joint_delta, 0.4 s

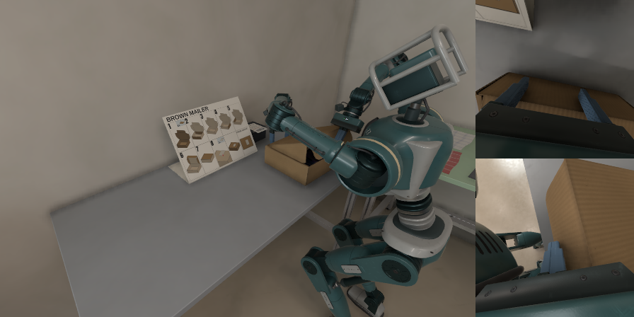R joints 138 30 -104 136 -58 41 10, 241 24 158, 3 50 -87, 100 -4 1, 0. L joints 109 12 -109 72 -67 82 -127, 525 40 75, -1 0 -100, -4 -100 0, 96. Torso joints 267. Base. Camera -161 895 624, 66 -55 -52, -65 -76 -2

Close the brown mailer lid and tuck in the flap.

R512489496503487496513501 L507512501537498493522500 B500500500
